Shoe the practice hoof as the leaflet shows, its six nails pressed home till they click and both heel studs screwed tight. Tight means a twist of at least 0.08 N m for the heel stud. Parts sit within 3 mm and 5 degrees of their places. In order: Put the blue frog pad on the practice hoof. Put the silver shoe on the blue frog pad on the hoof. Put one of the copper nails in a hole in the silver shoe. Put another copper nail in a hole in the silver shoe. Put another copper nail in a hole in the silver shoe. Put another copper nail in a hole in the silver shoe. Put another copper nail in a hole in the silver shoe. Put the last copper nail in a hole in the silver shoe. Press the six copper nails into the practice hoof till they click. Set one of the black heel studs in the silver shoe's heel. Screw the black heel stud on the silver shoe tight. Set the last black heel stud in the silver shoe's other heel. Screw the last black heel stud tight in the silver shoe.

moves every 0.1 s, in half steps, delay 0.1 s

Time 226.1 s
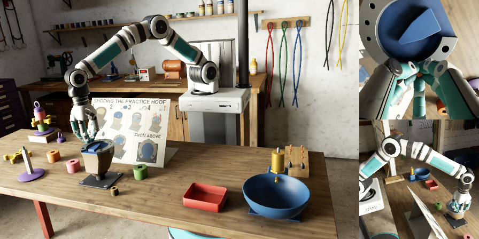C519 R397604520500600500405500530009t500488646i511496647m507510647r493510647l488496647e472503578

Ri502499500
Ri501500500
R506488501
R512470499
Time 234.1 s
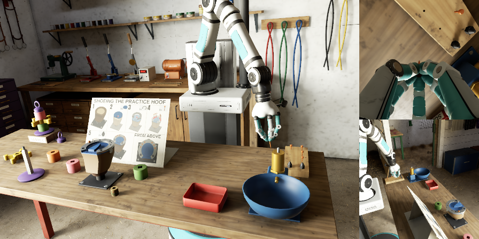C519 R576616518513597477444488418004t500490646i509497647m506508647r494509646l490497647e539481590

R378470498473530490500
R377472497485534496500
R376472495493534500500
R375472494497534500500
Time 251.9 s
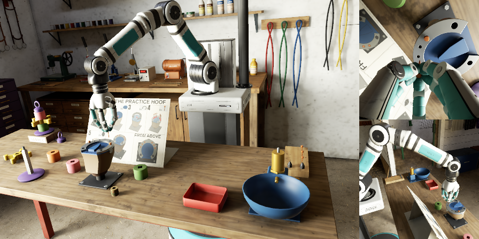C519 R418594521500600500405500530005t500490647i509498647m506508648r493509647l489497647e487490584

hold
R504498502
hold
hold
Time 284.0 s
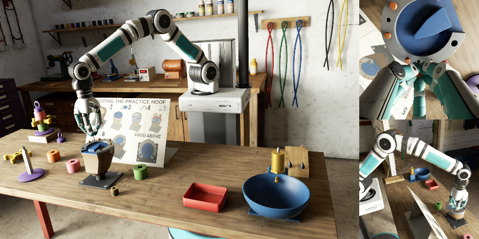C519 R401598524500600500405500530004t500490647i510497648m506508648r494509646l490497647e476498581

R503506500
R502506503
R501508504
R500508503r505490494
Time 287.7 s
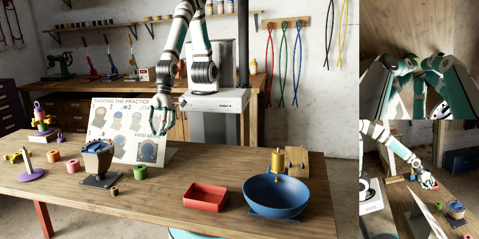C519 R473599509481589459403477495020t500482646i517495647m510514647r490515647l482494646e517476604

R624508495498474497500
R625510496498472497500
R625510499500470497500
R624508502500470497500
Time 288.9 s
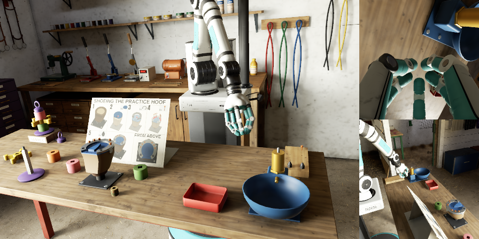C519 R555606512512589456424479438020t500482646i517495647m510514647r490515647l482494646e526476606

R623514525503472498500
R625516526511472502500
R625516526524474510500
R625516526536474519500
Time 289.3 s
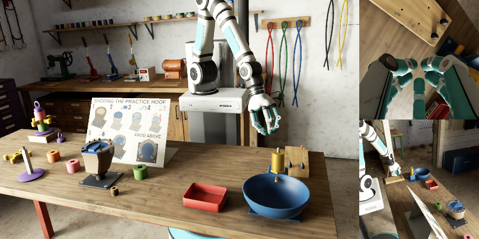C519 R582609517519592465439483422020t500482646i517495647m510514647r490515647l482494646e533477600

R623518528543476526500
R614520529539478526500
R604522529531480522500
R576522524519484513500
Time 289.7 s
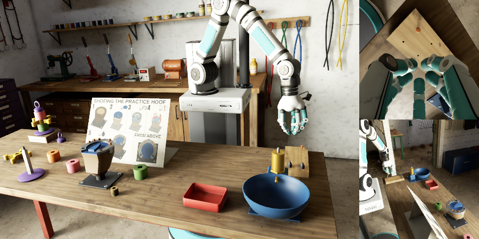C519 R608614524505600493456496410020t500482646i517495647m510514647r490515647l482494646e550484587

R549522517509490506500
R524514510
hold
hold
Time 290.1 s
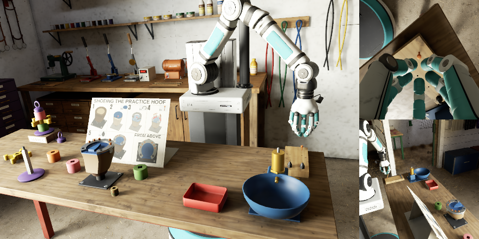C519 R617618527500600500461500408020t500482646i517495647m510514647r490515647l482494646e560491582

hold
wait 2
R496498501
hold
hold
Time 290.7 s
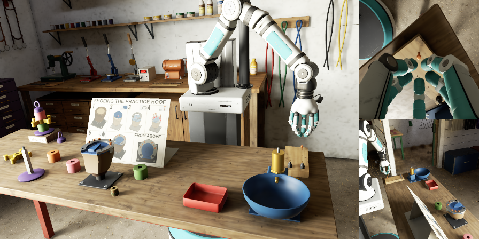C519 R617618527500600500461500408020t500482646i517495647m510514647r490515647l482494646e560491582

R497520502
R497540502
R498550501
R498550501
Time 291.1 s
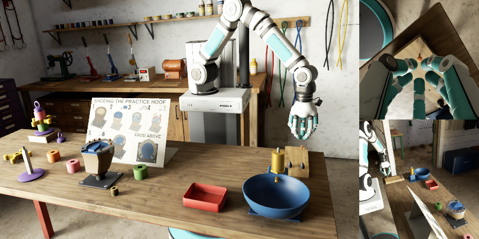C519 R617622527500600500461500408020t500482646i517495647m510514647r490515647l482494646e561492580

R498544501
R498532501500498500500
R498516501
hold
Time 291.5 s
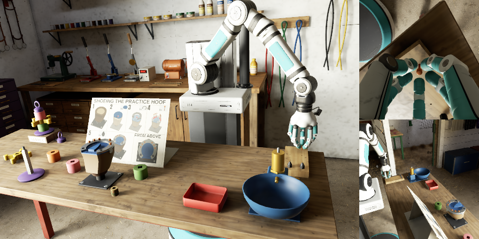C519 R617632527500600500462500408020t500482646i517495647m510514647r490515647l482494646e565497577

hold
Rt500501500i498500500m499499500r501499500l501500500
Rt500505500i495501500m497496500r503496500l504501500
hold
Rt500505500i495502500m497496500r503496500l504502500
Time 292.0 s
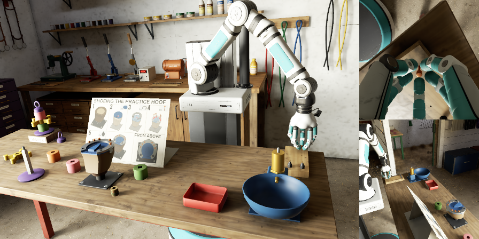C519 R617633527500600500462500407017t500484646i516495647m510513647r490514647l483494646e565497576

Rt500505500i495502500m497495500r503495500l504502500
Rt500505500i495502500m497495500r503496500l504502500
Rt500505500i494502499m496495499r504495499l505501500
Rt500500499i496501500m499499499r501499499l505501500
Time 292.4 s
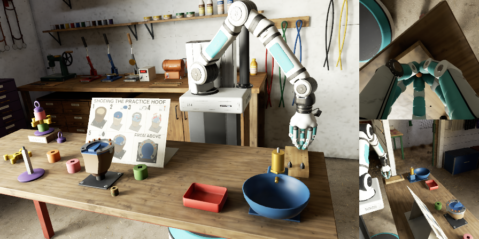C519 R617633527500600500462500407007t500489647i511496648m507509648r493510648l487496647e565497576

Ri499500499l506502500
Rt500505497i494502496m496494496r504494496l504501497
Rt500509496i489504493m493490494r507490494l508503494
Rt500510496i487504492m492488493r508489493l510503492
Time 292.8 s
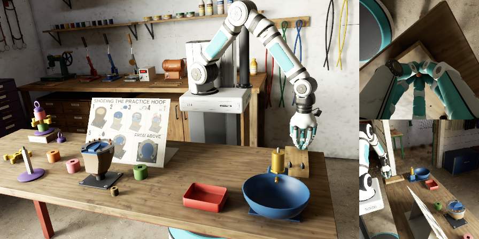C519 R617633527500600500462500407006t500489647i510497648m507509648r493509647l490497648e565497576

Rt500508497i490504495m493491495r507491495l508503495
hold
hold
Ri490504494m493491494r507491494
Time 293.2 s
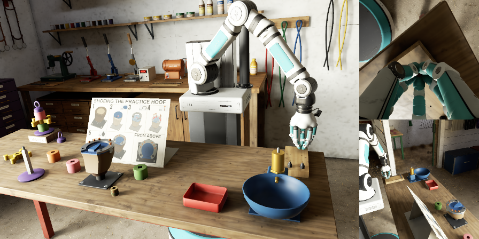C519 R617633527500600500462500407004t500490648i509497648m506508648r494509648l490497647e565497576

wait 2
R497478502
R494456502
R482442498497504500500
R462440498495508496500
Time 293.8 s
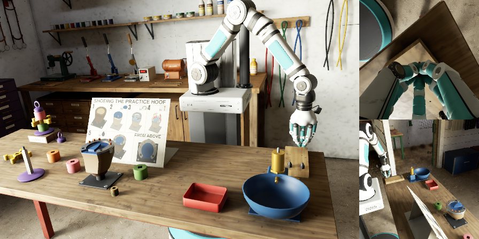C519 R616628527500600500462500407004t500490648i509497648m506508648r494509648l490497647e563495578

R428440492486512488500
R399444489478516479500
R383450490466520473500t500509495m493490493
R381458492460524472500t500510494i488504493m492489492r509490492l510504494
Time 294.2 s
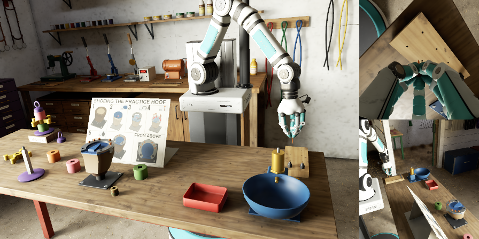C519 R602616525509599490454495411004t500490648i509497648m506508648r494509648l490497647e548484588

R379462493465526478500i487505492m491488491r509489491l511504493
R378466491475526486500t500510494
R377468490485528493500r509489492
R375468486493530500500
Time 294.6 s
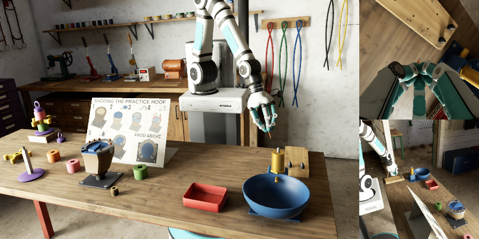C519 R576607522521590463437484424004t500491647i509497648m506508648r494509648l490497647e530476606

R373470487497532502500
R371472489500534503500
R371472489501534502500
R371474489501534502500
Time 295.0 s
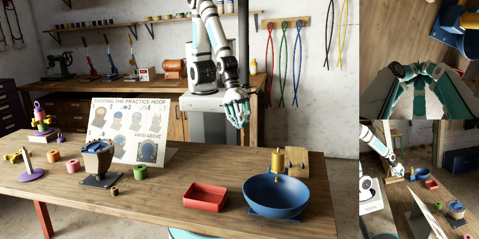C519 R549601520512589456421482442004t500491647i509498648m506508648r494509648l490497647e523475618

R370474490500536503500
R371476491501536504500
R371476491502536503500t500510494i488505492l510504494
R369478493501536502500
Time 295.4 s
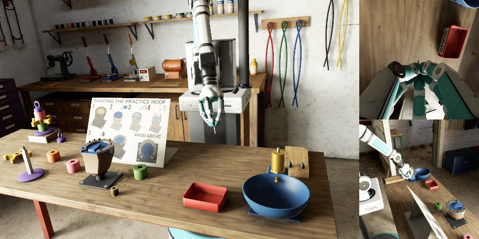C519 R522596518500589454409481464004t500491647i509498648m506508648r494509648l490497647e524475625

R369480493500534503500
R369480493502532503500
R368482494502532503500
R368484494501532502500
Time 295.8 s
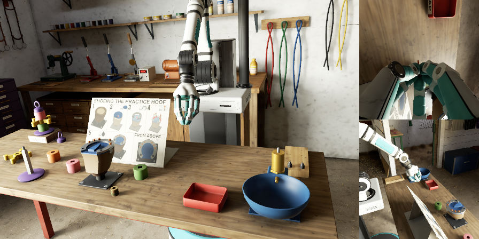C519 R494591516488589456403481488004t500491647i509498647m506509648r494509648l490498647e525475622

R369484495501530502500
R369486495506528501500
R367488497514526495500
R367490497525524487500
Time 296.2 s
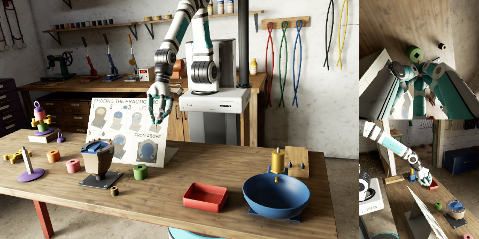C519 R466588516479590461402481509004t500491647i509498647m506509648r494509648l490498647e521475613

R374494496532522480500
R382498496537518473500
R387504497536516474500
R391514499528516480500
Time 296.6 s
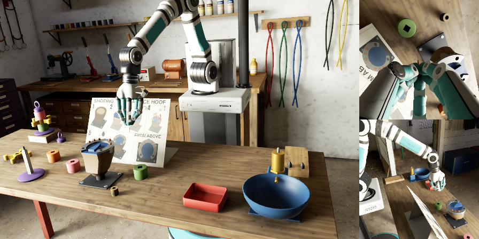C519 R439587516489598485403492522004t500491647i509498647m506509648r494509648l490498647e504480595

R414522503517512486500t500510494i489505493l509503495
R449530504507508493500
R480524502
R497510502
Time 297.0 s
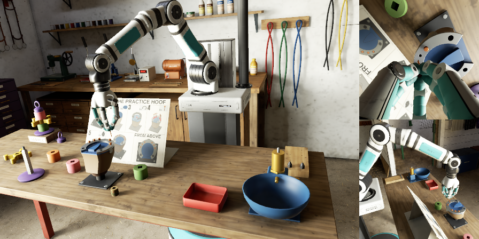C519 R420592516500600500405500530004t500491647i509498647m506509648r494509648l490498647e488490582

hold
hold
Rm490489491
hold
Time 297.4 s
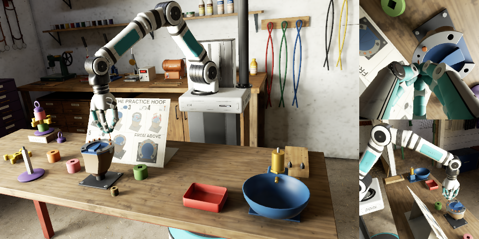C519 R420594516500600500405500530004t500491647i509498647m506509648r494509648l490498647e487491582

hold
R504498502
Rt500509495i491504495m492489493r508489493l508503496
Rt500508496i493503496m493490494r507491494l506502497
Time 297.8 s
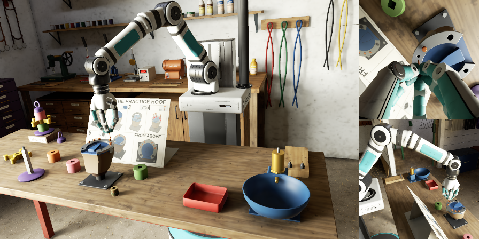C519 R420594516500600500405500530004t500491647i509498647m505509648r494510648l490498647e487491582

hold
Rr508490493
Rm492490493
R502502499
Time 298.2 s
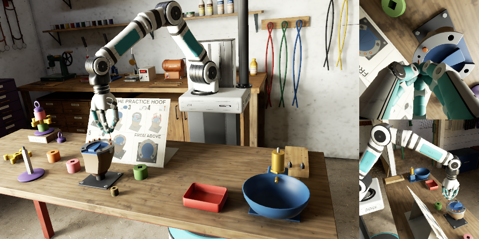C519 R420594516500600500405500530005t500491647i509498648m506509648r494510648l489498647e487491582

R504504495
R504506495
R502508499
R500508503
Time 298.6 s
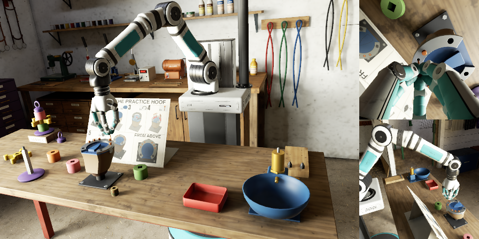C519 R421595515500600500405500530005t500491647i509498648m505509648r494510648l489498647e487491581

R498508504
R499506506
R499506506
R498504504
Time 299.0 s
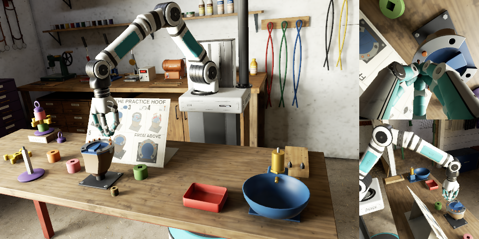C519 R420597515500600500405500530005t500491647i509498648m505509648r494510648l489498647e486492581

R500504503
R501508502t500509495i491503495m492489492l507504496
R503510500502500499500i490504494m491488491r509489492l508504495
R503510500i492503495m492489492l507503496
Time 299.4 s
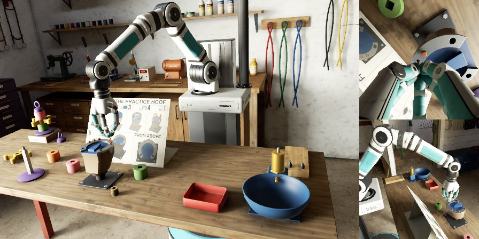C519 R420598516500600500405500530004t500491647i509498648m505509648r494510648l489498647e486492581

R501504502t500508495i493503496m493490493r508490493l506502496
R501506504
R500508507
R501508504t500508496m492490493
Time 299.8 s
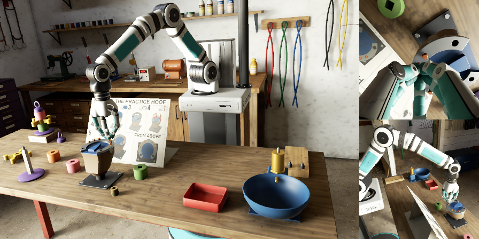C519 R420600516500600501405500530004t500491647i509498648m506509648r494510648l489498647e485493580

R500508503
R501510502
R501510502
R501508502
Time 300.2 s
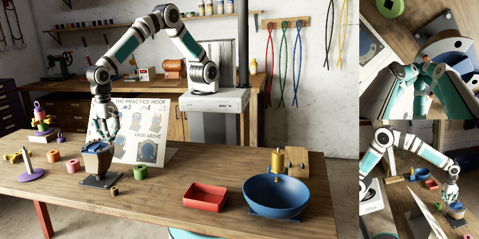C519 R420603516500600501405500530005t500491647i509498648m506509648r494510648l489498647e485493580

R501504502
hold
hold
Rt500506497i495502497m495493495r505493496l504502498
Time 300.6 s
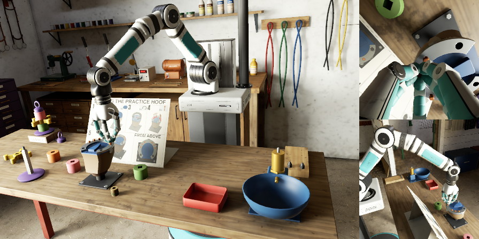C519 R420603516500600501405500530004t500491647i509498648m506509648r494509648l489498647e485494579

Rt500502499i498501499m498498499r502498499l501500500
Rt500499500i501500500m500501500r500501500l499500500
R500500503
Rt500499500i501500500m500501500r499501500
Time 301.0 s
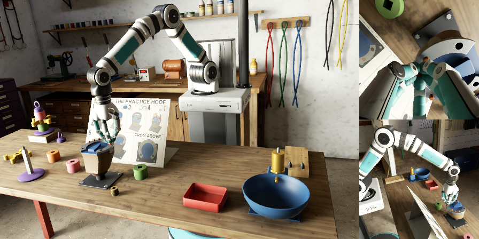C519 R420603516500600501405500530007t500489648i510497648m506510649r494510648l488497647e485494579

Ri501500500r499501500l499500500
Rt500497500i504499500m502503500r497504500l497499500
Rt500495499i506498499m504504498r496505499l496498499
Rt500496499i506498499m502502499l498499500
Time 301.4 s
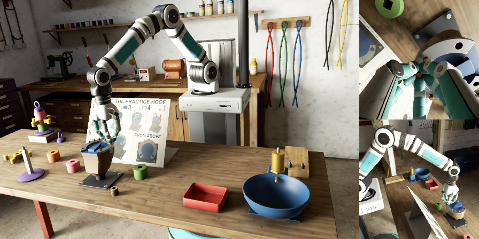C519 R420603516500600501405500530010t500487648i511497647m507512648r493511647l486497647e484494579

Rt500499499m501500499r497503500l500499500
R501496502i504498500
R501486502i503498501
R501478502
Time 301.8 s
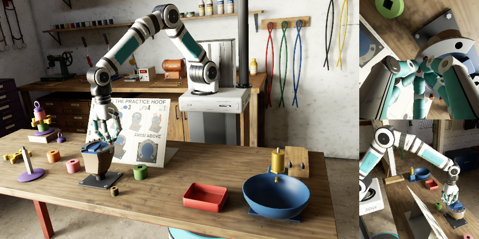C519 R420603516500600501405500530015t500485647i516495646m509513647r491513646l486495647e484494579

R501482502i498500501r501499501
Rr501498500
Ri497501500
Rt500502500m498497500r501498500l502501500
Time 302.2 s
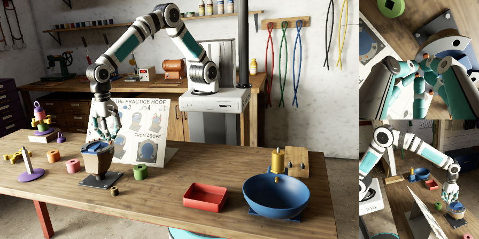C519 R420601516500600501405500530015t500485647i515495647m509513647r491512647l486495647e485493580

Rt500505500i496502500m496495500r503496500l505501500
Ri495502500m496495499l505502500
Rt500505500i495502500m496494499r503496500l505502500
Rt500506500i494502500m495493502r504495500l506502500
Rt500506499i492503501r505494500l508502501
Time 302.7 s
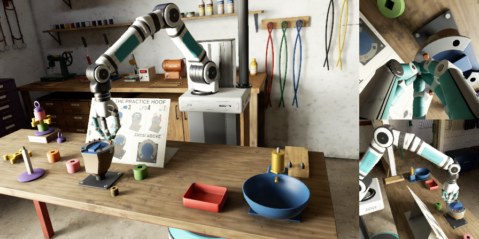C519 R420601516500600501405500530007t500489647i512496648m506509648r493510648l489497648e485493580

R501500502t500504498i491503500m495493498r506492500l508502500
R501510502t500508496i490503494m492489494r506491494l511503495
R501520502498500501500i490503492l511503494
R500520503i491504492
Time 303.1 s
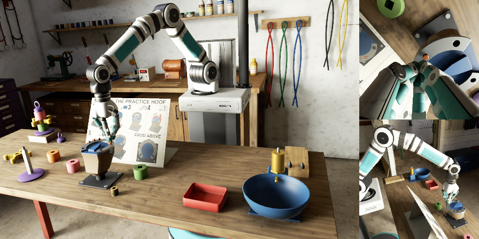C519 R420602516500600501405500530003t500489649i510496651m504506651r493508651l491497651e485493580

R501516504i491504493
R502516503t500510495i488505492m493489494r509489492l513505493
hold
Ri487505493m493490494l514505493
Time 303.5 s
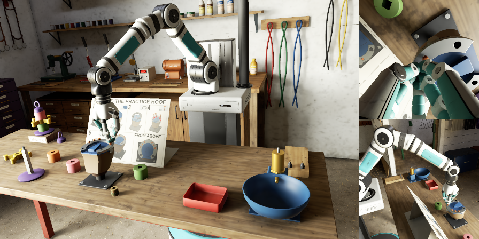C519 R420603516499600499405499530001t500491648i511496649m503504650r492508649l491497651e485493579

hold
R504510502
R503494498
R503482490l514504492
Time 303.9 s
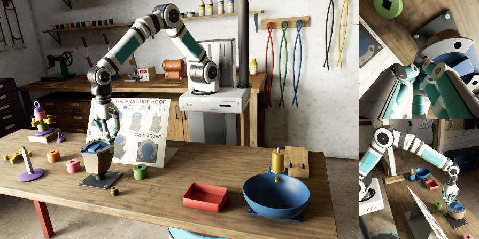C519 R420603516499600500405499530001t500491648i510497649m503505650r493509649l491497651e485493579

R504490478
R505508472t500510494i485505491m492488493r510488491l515504491
R503520483t500511494i484505491m491487492r511487491l516505491
R501518494t500512494i483506490m490486492r511486490l517505490
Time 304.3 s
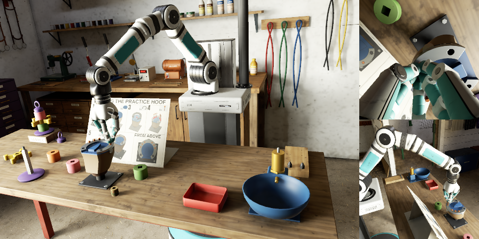C519 R421603512500600500405500530001t500491648i511496649m503505650r493509649l491498650e484495577

Rt500509495i487504492m494490494r509489492l514504492
R503514500
Ri487504493r510489492l514504493
hold
R504508502
R503494505
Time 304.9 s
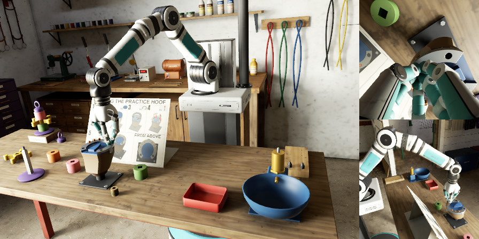C519 R420603511499600500405499530001t500492648i510497649m502505650r492509649l490498651e484495576

R499480513
R492480533i486504492l514504492
R487490551t500510495i485504491m492488493r510487491l516504491
R488506548t500511494i484505490m492487492r511486490l517505490
